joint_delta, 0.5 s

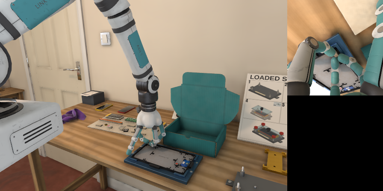R joints 25 47 107 0 26 75, 510 -214 21, 0 0 -100, -18 -98 0, 11, tips 0 -13 133, 105 -34 135, 8 11 133, -8 11 133, -105 -34 136. Torso joints 742. Base. Camera -210 -449 442, 91 32 -27, 32 -95 -4

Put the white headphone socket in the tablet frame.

R500500500500500500501t500499500i500500500m500501500r500501500l500500500 B500500500
